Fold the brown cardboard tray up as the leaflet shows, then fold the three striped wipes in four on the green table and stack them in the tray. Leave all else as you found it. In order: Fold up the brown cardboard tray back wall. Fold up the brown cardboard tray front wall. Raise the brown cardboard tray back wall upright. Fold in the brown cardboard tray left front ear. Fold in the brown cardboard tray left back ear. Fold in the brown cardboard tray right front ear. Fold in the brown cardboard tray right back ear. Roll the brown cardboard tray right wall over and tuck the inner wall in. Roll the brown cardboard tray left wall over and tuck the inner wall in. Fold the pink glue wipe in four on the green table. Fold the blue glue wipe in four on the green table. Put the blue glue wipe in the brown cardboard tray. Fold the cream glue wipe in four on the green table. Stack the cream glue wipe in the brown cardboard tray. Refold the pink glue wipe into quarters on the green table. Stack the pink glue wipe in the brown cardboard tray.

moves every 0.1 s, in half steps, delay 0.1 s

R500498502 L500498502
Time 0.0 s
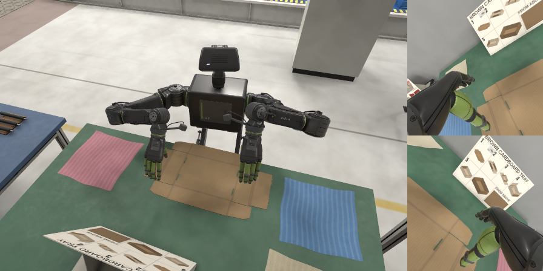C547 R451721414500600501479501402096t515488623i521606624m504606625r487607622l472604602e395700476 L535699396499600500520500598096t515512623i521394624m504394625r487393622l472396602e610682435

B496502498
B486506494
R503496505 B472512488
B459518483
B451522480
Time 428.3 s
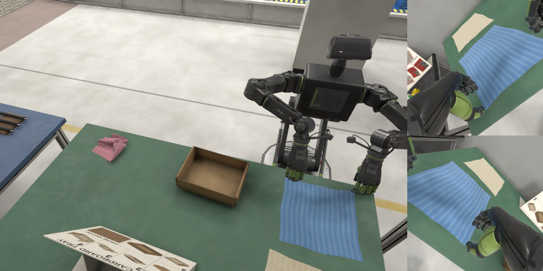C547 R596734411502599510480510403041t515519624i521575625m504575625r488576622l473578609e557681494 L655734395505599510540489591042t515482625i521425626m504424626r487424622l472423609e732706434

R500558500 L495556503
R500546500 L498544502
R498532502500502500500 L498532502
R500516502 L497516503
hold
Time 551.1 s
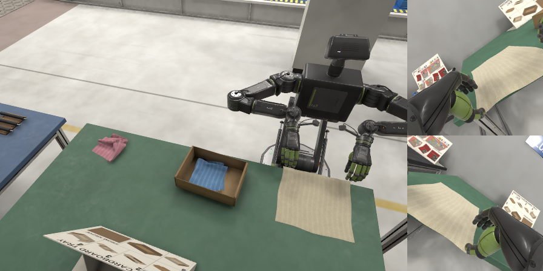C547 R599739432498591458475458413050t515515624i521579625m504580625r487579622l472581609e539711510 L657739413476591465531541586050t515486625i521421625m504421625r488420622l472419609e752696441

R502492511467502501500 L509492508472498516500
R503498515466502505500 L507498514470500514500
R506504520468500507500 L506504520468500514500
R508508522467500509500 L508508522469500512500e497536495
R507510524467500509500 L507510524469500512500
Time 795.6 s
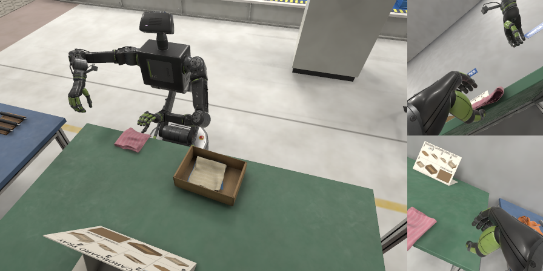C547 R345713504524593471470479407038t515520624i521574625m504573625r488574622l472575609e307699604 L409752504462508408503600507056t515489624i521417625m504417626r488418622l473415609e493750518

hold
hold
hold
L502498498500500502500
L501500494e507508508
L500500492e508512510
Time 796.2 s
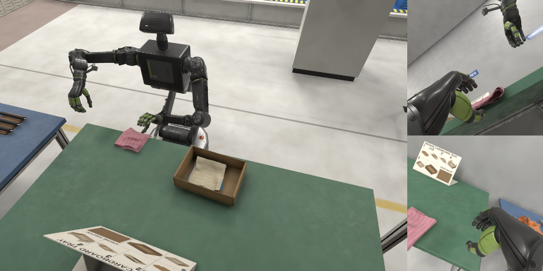C547 R345713504524593471470479407038t515520624i521574625m504573625r488574622l472575609e307699604 L409752504462506408502600505056t515489624i521417625m504417626r488418622l473415609e493750518

L498500491e507510508
L498500491e505508505
L498500489e505506505
L500500490500500502500e505506505
L500498490e505506505
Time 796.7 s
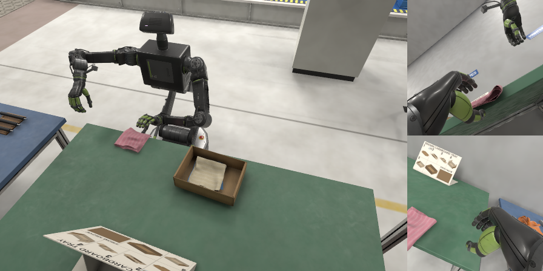C547 R345713504524593471470479407038t515520624i521574625m504573625r488574622l472575609e307699604 L408753501462505408502600505056t515489624i521417625m504417626r488418622l473415609e495753520

L500498492e505504503
L498498491e503504503
L498498489e502502502
L498498489
L500498490
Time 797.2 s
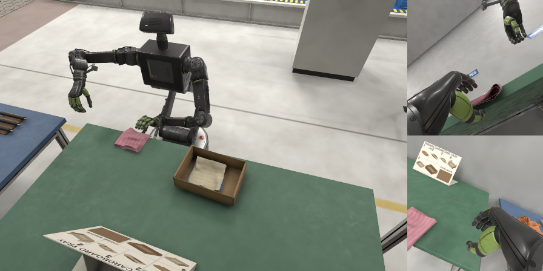C547 R345713504524593471470479407038t515520624i521574625m504573625r488574622l472575609e307699604 L407753498462505408501600505056t515489624i521417625m504417626r488418622l473415609e495754521

L499496494
L499496494
hold
L502498500
hold
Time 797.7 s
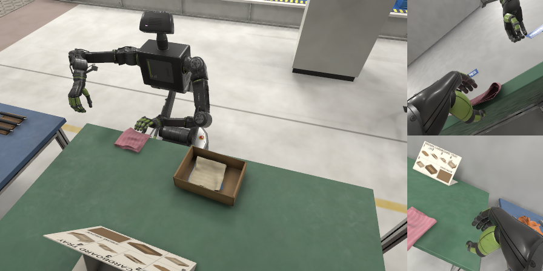C547 R345713504524593471470479407038t515520624i521574625m504573625r488574622l472575609e307699604 L406753496462505408501600505056t515489624i521417625m504417626r488418622l473415609e495754521

hold
Lt500495500i500505500m500506500r500505500l500505500
hold
Lt500495500i500505500m500506500r500505500l500505500
Lt500496500i500505500m500506500r500505500l500505500
Lt500496500i500505500m500506500r500505500l500505500
Lt500496500i500505500m500506500r500506500l500505500
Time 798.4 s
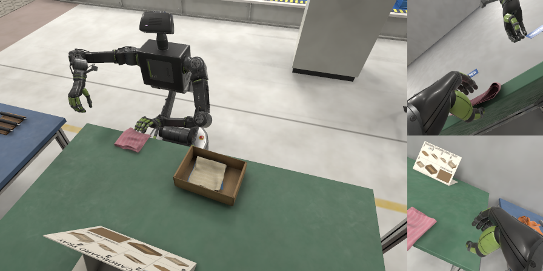C547 R345713504524593471470479407038t515520624i521574625m504573625r488574622l472575609e307699604 L406753496462505408501600505045t515483624i521423625m504425626r488423622l473421609e495754521

Lt500496500i500505500m500506500r500506500l500505500
Lt500496500i500505500m500506500r500506500l500505500
Lt500496500i500505500m500506500r500506500l500505500
Lt500495500i500505500m500506500r500506500l500505500
Lt500495500i500505500m500506500r500506500l500505500
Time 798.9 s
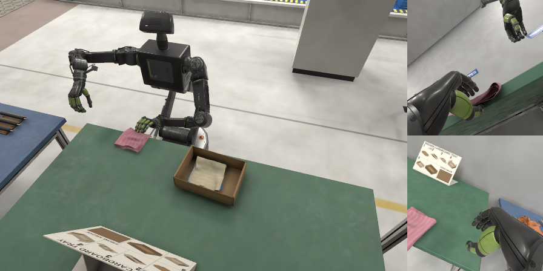C547 R345713504524593471470479407038t515520624i521574625m504573625r488574622l472575609e307699604 L406753496462505408501600505030t515478624i521431625m504434626r488433622l473429609e495754521

Lt500495500i500505500m500506500r500506500l500505500
Lt500495500i500505500m500506499r500506500l500505500
Lt500495500i500505500m500506499r500506500l500505500
Lt500495500i500505500m500506500r500506500l500505500
Lt500495500i500505500m500505500r500506499l500505500
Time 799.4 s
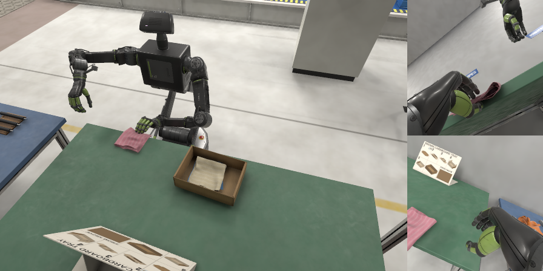C547 R345713504524593471470479407038t515520624i521574625m504573625r488574622l472575609e307699604 L406753496462505408501600505014t515470625i521439626m504443625r488442622l473437609e495754521

Lt500495500i500506500m500505500r500506499l500505500
Lt500494500i500506500m500506500r500506500l500505500
L502498500t500494500i500506500m500506500l500505500
Lt500493499i500506499r500504500l500505500
Lt500491499i500507498m501503498l500505500
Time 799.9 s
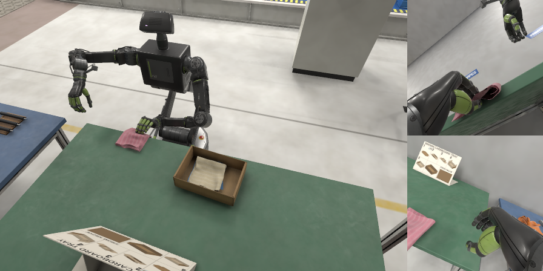C547 R345713504524593471470479407038t515520624i521574625m504573625r488574622l472575609e307699604 L406752496462505408501600505003t515465625i521446626m503448627r488451622l473445609e495754521

Lt500492498i500505498m501506497l500505500
Lt501487496i499507498m501507497
Lt501481493i499510496m501509496
Lt501480493i499511496
Li499511496
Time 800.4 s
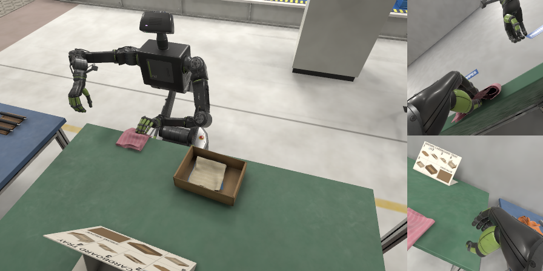C547 R346713504524593471470479407038t515520624i521574625m504573625r488574622l472575609e307699604 L406752496462505408501600505001t515464626i521448626m503449627r488452622l473451609e495754521

hold
L502498498
hold
L500498498
hold
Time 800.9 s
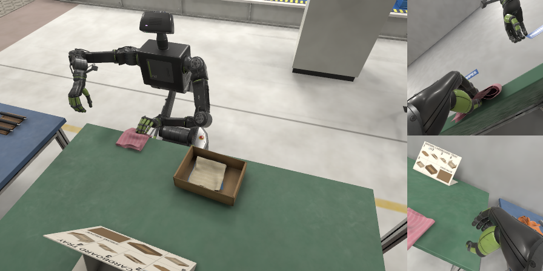C547 R345713504524593471470479407038t515520624i521574625m504573625r488574622l472575609e307699604 L406752496462505408501600505001t515464625i521448626m504449627r488453622l473451609e495753521

L500498498
hold
hold
L502498498
L502496498
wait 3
L500498500
hold
L502496498
hold
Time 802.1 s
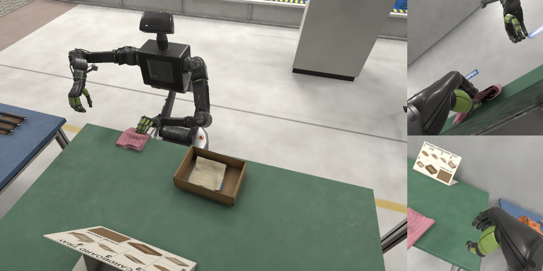C547 R345713504524593471470479407038t515520624i521574625m504573625r488574622l472575609e307699604 L406751496462505408501600505000t515464625i521448626m504449627r488453622l473451609e495753520

hold
R504498501e501508494 L502496500e503506495
R507498497502502502500 L502486502504502499500
R511496494 L503472505511502496500
R519494490502500500500 L503456505518500494500
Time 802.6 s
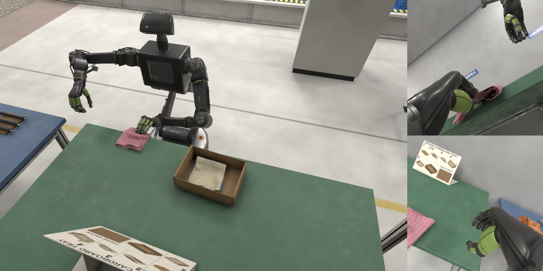C547 R346714504523593472469479407038t515520624i521574625m504573625r488574622l472575609e307700603 L406750496462507408502600506000t515464625i521448626m504449627r488453622l473451609e496754520

R521500486504500499500 L503450505522500492500
R521500486 L502450500524500493500
R523498487504500501500 L501452496524500491500e498474483
R523500487504502499500 L499454494524500491500e494470480
R525500487502504498500 L500456492526500491500
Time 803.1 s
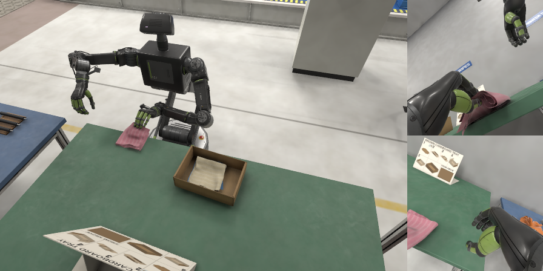C547 R350714500523594474469482407038t515520624i521574625m504573625r488574622l472575609e309699597 L406739496463528411509596527000t515464625i521448626m504449627r488453622l473451609e498749516

R525498487502506500500 L500458492526500491500
R523498489504506501500 L500458492526502491500
R523498487504506501500 L502456490526504491500
R525500487504508501500 L504456489524504491500e498462481
R525500489504508501500 L507460485524506491500e504458482
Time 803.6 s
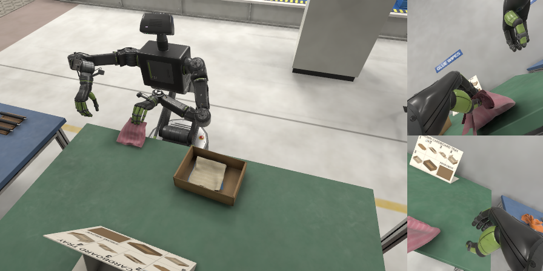C547 R356714496522595477464486408038t515520624i521574625m504573625r488574622l472575609e312697589 L406729494465552422517585550000t515464625i521448626m504449627r488453622l473451609e495741512

R523500489504506501500 L510460484525510489500
R523498487502506500500 L511458486525512489500
R525498489502508500500 L511458486522510491500
R525500489504508501500 L512458484522510491500
R525500489504506501500 L512458484525510489500
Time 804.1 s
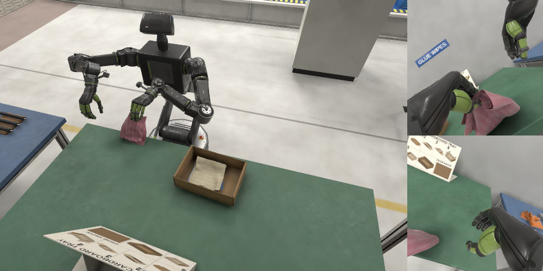C547 R362715493521595478458488410038t515520624i521574625m504573625r488574622l472575609e315695582 L408719490466572439530570565000t515464625i521448626m504449627r488453622l473451609e498730508

R523500489502506500500 L514462485525510489500
R524500491502508500500 L518464483522512491500
R524500491502510500500e520486476 L526468483515518489500
R524498491502510498500 L534472485508522490500
R524498491502508498500 L538476486506524491500
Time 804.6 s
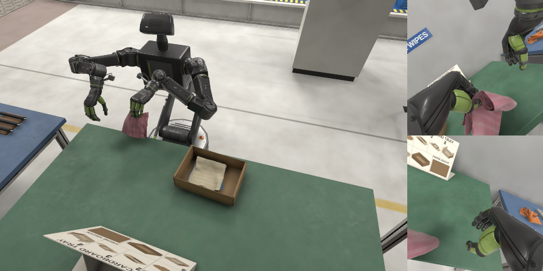C547 R369715489519596479451491413038t515520624i521574625m504573625r488574622l472575609e320692574 L412709486468586459545551573000t515464625i521448626m504450627r488453622l473451609e502721507

R524500491502508500500 L540476484506526491500
R524500491502508500500 L540476484508526491500e547478512
R524500491502510498500 L540478484508526491500
R524500491502510498500 L540478484506526491500
R524500491502508500500 L540478484506526489500
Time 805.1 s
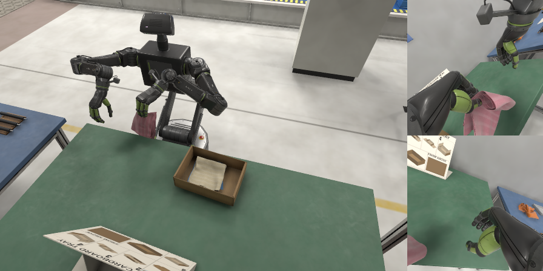C547 R375716486518596480444494417038t515520624i521574625m504573625r488574622l472575609e326690568 L423704482468591473565542563000t515464625i521448626m504450627r488453622l473451609e515716509

R522498492502508500500 L538476484506524489500
R522500492502508498500 L538476484506524491500
R522500492502508498500 L538478486508526491500
R522502492502510498500 L538476486508526490500
R522500491502510498500 L538478486506524489500
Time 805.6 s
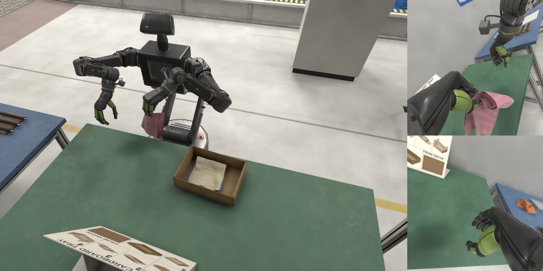C547 R381716483517597481438496422038t515520624i521574625m504573625r488574622l472575609e332689562 L434698477471595486582532547000t515464625i521448626m504450627r488453622l473451609e519712511

R522500492502508498500 L538476486506524489500
R522500492502508500500 L538476484506526489500
R522500492502508500500 L536476485506526491500
R522500491502510498500e530488482 L536478485506526491500
R522500492502510498500 L536478485506524489500
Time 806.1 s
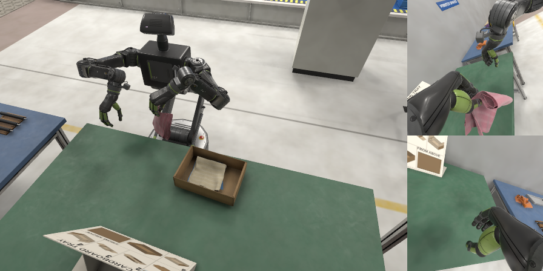C547 R388717480516597482431498427038t515520624i521574625m504573625r488574622l472575609e340687556 L444692473478598499594521528000t515464625i521448626m504450627r488453622l473451609e516706509

R517498496502506500500 L529482490504520491500
R511498496502504500500 L520486494504514493500
R504498499
hold
L499498504498500500500
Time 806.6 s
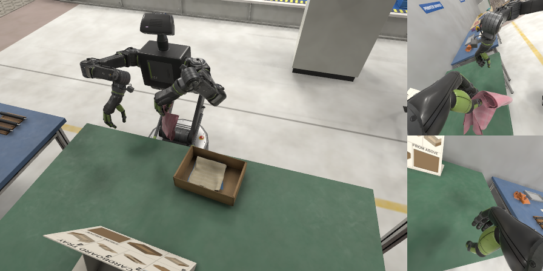C547 R392717478516597484427500431038t515520624i521574625m504573625r488574622l472575609e345686553 L452689470485599506598514513000t515464625i521448626m504450627r488453622l473451609e512699508

hold
L500498502500500500500
hold
hold
R497496503
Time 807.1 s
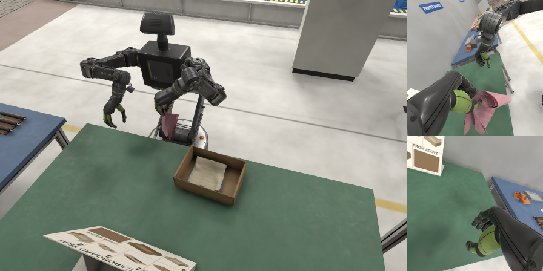C547 R392717478516597483427500431038t515520624i521574625m504573625r488574622l472575609e345686553 L452689470485599506598514513000t515464625i521448626m504450627r488453622l473451609e512699508

hold
hold
hold
hold
hold
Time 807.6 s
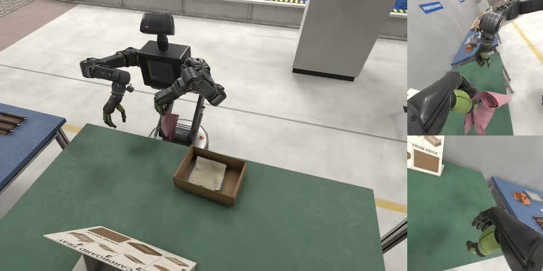C547 R392717479516597483427500431038t515520624i521574625m504573625r488574622l472575609e345686553 L452689470485599506598514513000t515464625i521448626m504450627r488453622l473451609e512699508

hold
hold
hold
hold
hold
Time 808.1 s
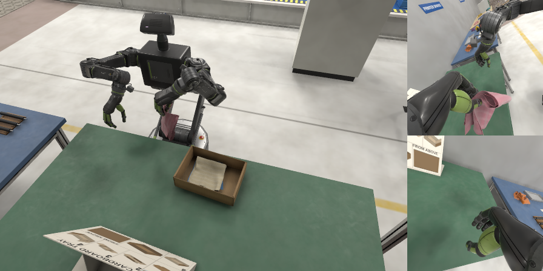C547 R392717479516597483427500431038t515520624i521574625m504573625r488574622l472575609e345686553 L452689470485599506598514513000t515464625i521448626m504450627r488453622l473451609e512699508

hold
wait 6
B500501500
B500505499
B500510497
B500515495
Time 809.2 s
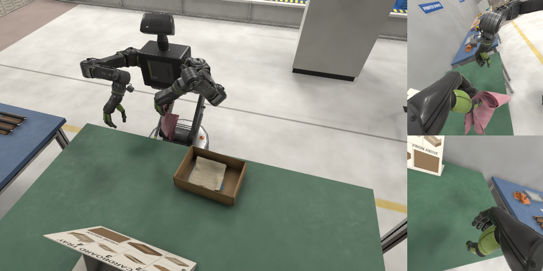C547 R392717478516597483427500432038t515520624i521574625m504573625r488574622l472575609e346686553 L452689470485599506598514513000t515464625i521448626m504450627r488453622l473451609e512699508

B501520494
B501525492
B501530491
B501535489
R502498502 B501540488
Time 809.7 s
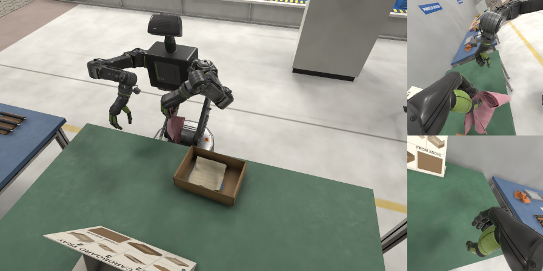C547 R401717475516597483425500434038t515520624i521574625m504573625r488574622l472575609e355686551 L461689465486599506599514510000t515464625i521448626m504450627r488453622l473451609e521699502

B501543487
B502547486
B502551484
B502554483
B502557483
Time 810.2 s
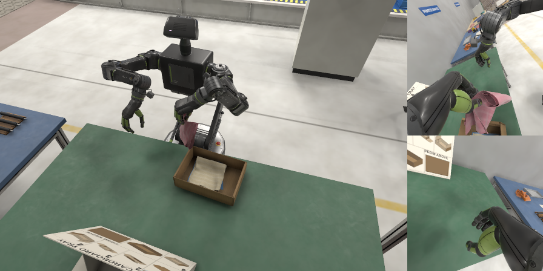C547 R417717468515597482422500438038t515520624i521574625m504573625r488574622l472575609e375686547 L476689455486599507599514504000t515464625i521448626m504450627r488453622l473451609e538699489

B502560482
B502561481
B502564480
B502566480
B503567480
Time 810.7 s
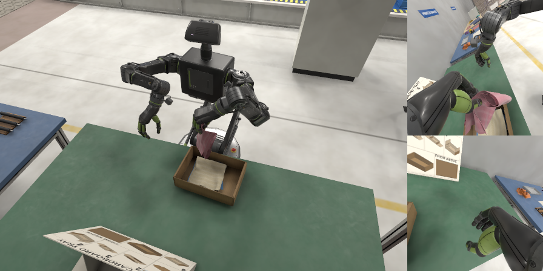C547 R439717458513597481417500444038t515520624i521574625m504573625r488574622l472575609e402686540 L497689440486599508599514497000t516464625i521448626m504450627r488453622l473451609e560699470

B503567480
B503568479
B503568479
B502567479
B502566480
